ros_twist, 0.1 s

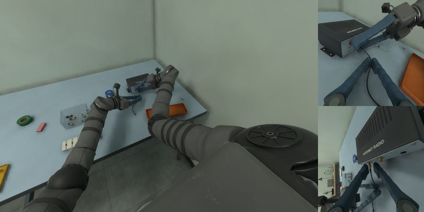R 711 -295 46, 58 60 -56, -8 -64 -76, 15. L 650 -268 27, 21 -89 -40, -95 -29 14, 0. Camera 87 -45 577, 57 -38 -73, -56 -83 0

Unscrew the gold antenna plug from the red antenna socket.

right_twist: {linear: {x: 0.000, y: -0.002, z: -0.003}, angular: {x: 0.35, y: -0.01, z: 0.01}}
right_gripper: {position: 0.006}
left_twist: {linear: {x: 0.000, y: 0.000, z: 0.000}, angular: {x: 0.00, y: 0.00, z: 0.00}}
left_gripper: {position: 0.000}
